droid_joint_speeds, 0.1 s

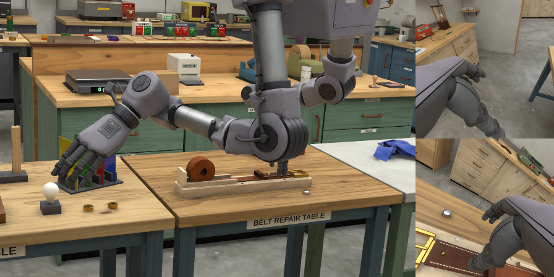R joints 6 21 72 41 -111 -143, 293 -394 77, -3 -2 -100, -75 66 1, 80, tips 15 1 125, 25 94 126, 5 98 125, -11 41 66, -27 37 59. L joints -23 6 119 -38 -80 115, 329 412 248, 48 9 -87, 17 -99 0, 96, tips 15 12 123, 26 -105 124, 5 -106 125, -16 -106 122, -40 -102 103. Torso joints 723. Base. Camera -664 1325 682, 56 -79 -26, -80 -59 6

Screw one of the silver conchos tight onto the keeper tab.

[-0.65, 0.31, 0.56, 0.32, 0.13, 0.00, 0.32, 0.001, 0.028, -0.001, -0.004, -0.033, -0.005, 0.000, -0.028, -0.001, 0.000, 0.000, 0.000, 0.000, 0.000, 0.000, 0.00, 0.01, 0.00, 0.01, 0.00, 0.00, 0.00, 0.000, 0.000, 0.000, 0.000, 0.000, 0.000, 0.000, 0.000, 0.000, 0.000, 0.000, 0.000, 0.000, 0.000, 0.000, 0.000, 0.000, 0.000, 0.00]
